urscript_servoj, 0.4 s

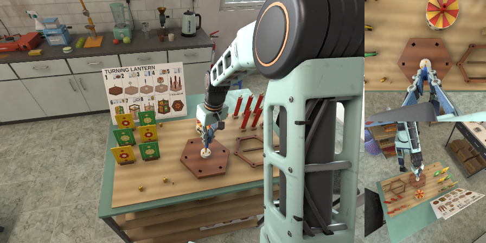R joints -20 31 0 105 0 44 -20, 480 168 143, 0 1 -100, 64 -76 -1, 12. Torso joints 402. Base. Camera -2 155 721, 68 17 -71, 25 -97 0
servoj([-0.3487, 0.5324, 0.0072, 1.8367, 0.0025, 0.7727, -0.3473])
rq_move(232)
set_torso([0.402])
set_base([0.000, 0.000, 0.0000])

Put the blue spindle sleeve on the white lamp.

servoj([-0.3464, 0.5980, 0.0094, 1.8530, 0.0005, 0.6887, -0.3466])
rq_move(243)
